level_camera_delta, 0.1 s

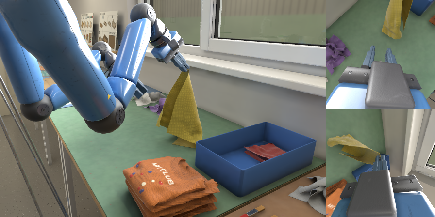R 71 147 889, 59 72 37, 61 -69 39, 2. L -86 266 997, 69 71 -15, -38 18 -91, 33. Base. Camera 1209, 0 32 95, 100 0 0

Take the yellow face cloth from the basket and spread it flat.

R506477504503500495499 L507496491493495494500 B500500500
